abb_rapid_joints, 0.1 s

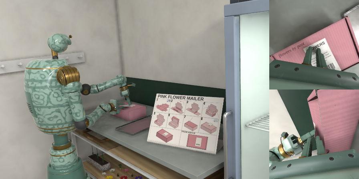R joints 8 -4 -37 92 -44 -29 150, 520 29 102, 95 29 -14, -14 -2 -99, 14. L joints 54 -4 -26 58 55 -109 26, 607 69 94, 22 -14 -96, -55 -83 0, 14. Torso joints 410. Base. Camera -435 -1782 635, 50 84 -20, 85 -52 -9
T_ROB_R: MoveAbsJ [8.3,-3.6,-36.6,92.1,-43.7,-29.1,149.5], vmax, fine, tool0;
T_ROB_R: g_MoveTo 14.2;
T_ROB_L: MoveAbsJ [53.5,-3.6,-25.7,57.9,54.8,-108.8,26.0], vmax, fine, tool0;
T_ROB_L: g_MoveTo 14.0;
Set_torso [410.0];
Set_base [0.0,0.0,0.0];

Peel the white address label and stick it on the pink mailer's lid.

T_ROB_R: MoveAbsJ [8.4,-3.4,-36.7,92.6,-42.9,-29.6,149.1], vmax, fine, tool0;
T_ROB_L: MoveAbsJ [53.5,-3.6,-25.9,56.8,54.6,-107.6,25.2], vmax, fine, tool0;
T_ROB_L: g_MoveTo 14.2;
